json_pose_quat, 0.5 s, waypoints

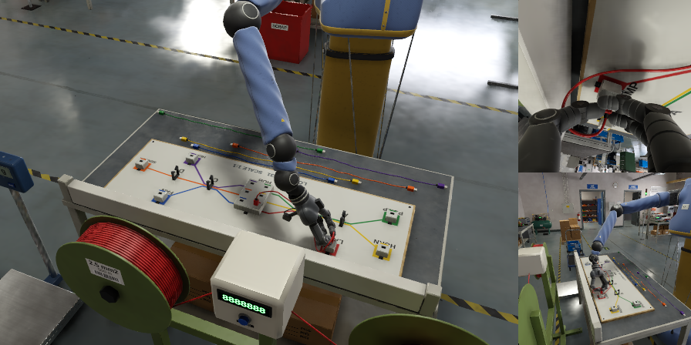R 962 -110 67, 10 56 -82, -99 0 -12, 0, tips 0 -11 159, 15 -1 156, -15 17 164. Base. Camera 1975 -196 1184, -76 -11 -64, -13 99 0
{"arm": {"position": [0.962, -0.110, 0.067], "rotation": [0.245, -0.687, 0.663, 0.167], "gripper": 0.000, "thumb": [0.000, -0.011, 0.159], "index": [0.015, -0.001, 0.156], "middle": [-0.015, 0.017, 0.164]}, "base": [0.000, 0.000, 0.000]}

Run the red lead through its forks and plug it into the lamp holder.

{"arm": {"position": [0.961, -0.110, 0.055], "rotation": [0.240, -0.692, 0.662, 0.158], "thumb": [0.000, 0.009, 0.145], "index": [0.015, -0.009, 0.150], "middle": [-0.015, -0.008, 0.149]}, "base": [0.000, 0.000, 0.001]}
